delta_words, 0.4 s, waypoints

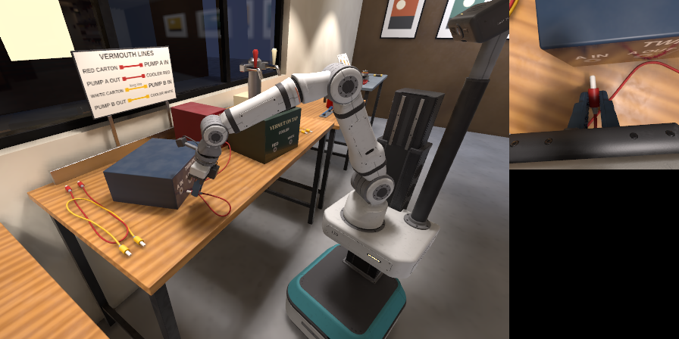R -188 448 654, -34 94 6, 19 1 98, 15. Base. Camera 507, 0 49 87, 100 0 0

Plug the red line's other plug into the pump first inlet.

R left 10 up 1 away 5 ccw 1 tipright 1 close 14 B500500500
